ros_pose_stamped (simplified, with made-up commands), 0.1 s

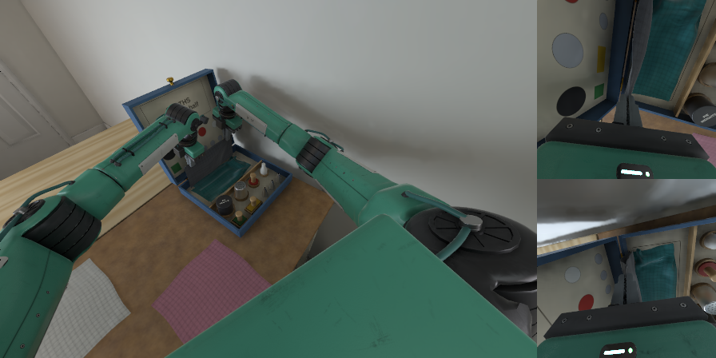R 811 -259 925, 22 9 -97, -90 -36 -24, 2. L 739 -85 923, 23 9 -97, -90 -36 -24, 2. Base. Head -31 49. Camera 124 -42 1458, 56 -34 -75, -52 -85 0
right_pose: {position: {x: 0.8113, y: -0.2589, z: 0.9247}, orientation: {x: -0.821, y: 0.557, z: -0.068, w: 0.101}}
right_gripper: {position: 0.0022}
left_pose: {position: {x: 0.7394, y: -0.0850, z: 0.9233}, orientation: {x: -0.821, y: 0.558, z: -0.069, w: 0.101}}
left_gripper: {position: 0.0021}
base: {forward: 0.0000, left: 0.0000, turn_left: 0.000}
head: {pan: -0.548, tilt: 0.848}

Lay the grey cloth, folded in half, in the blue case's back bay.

right_pose: {position: {x: 0.8037, y: -0.2625, z: 0.9127}, orientation: {x: -0.819, y: 0.561, z: -0.067, w: 0.104}}
right_gripper: {position: 0.0000}
left_pose: {position: {x: 0.7319, y: -0.0879, z: 0.9124}, orientation: {x: -0.821, y: 0.558, z: -0.070, w: 0.102}}
left_gripper: {position: 0.0000}
base: {forward: 0.0001, left: 0.0000, turn_left: 0.000}
